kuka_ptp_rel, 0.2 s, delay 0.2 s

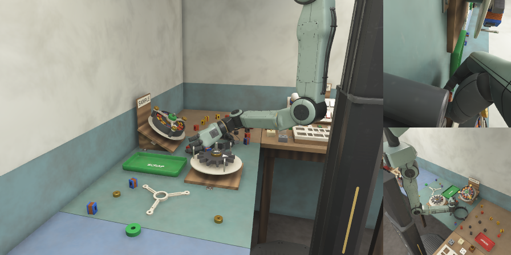R joints 35 -11 89 69 -64 -161, 522 -74 22, 84 -14 -52, 18 98 1, 9, tips 19 36 148, 21 75 150, 8 54 76, -13 51 67. Torso joints 754. Base. Camera 204 1029 512, 26 -91 -32, -96 -27 0

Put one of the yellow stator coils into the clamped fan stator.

PTP_REL {A1 -0.01, A2 -0.19, A3 0.34, A4 -0.07, A5 -0.05, A6 0.16}
GRIP(18.5)
SET_thumb({thumb_x -0.1, thumb_y 0.8, thumb_z 1.0})
SET_middle({middle_x 0.0, middle_y -1.7, middle_z 6.8})
SET_ring({ring_x 0.1, ring_y 0.4, ring_z 3.3})
